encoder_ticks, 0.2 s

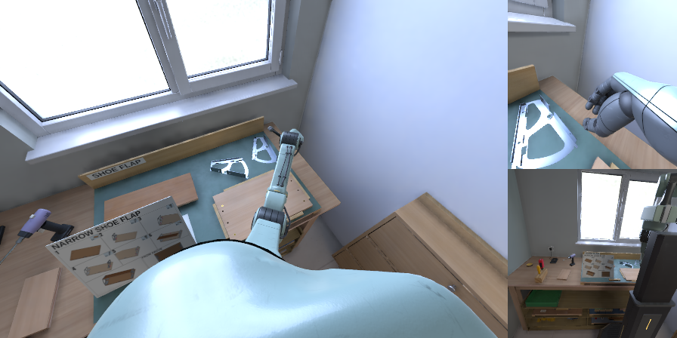R joints 42 32 71 -3 -58 36, 658 -490 165, 38 7 -92, 32 -95 6, 18, tips 20 36 148, 30 73 150, 8 73 149, -14 48 79. Torso joints 790. Base. Head -26 54. Camera 96 -33 902, 53 -26 -80, -44 -90 0
2530,2413,2859,2015,1386,2462,18,20,36,148,30,73,150,8,73,149,-14,48,79,790,0,0,2048,1751,2658

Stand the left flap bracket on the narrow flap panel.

2497,2410,2828,1939,1427,2617,9,20,41,147,30,72,149,8,72,149,-13,48,79,790,0,0,2048,1751,2658
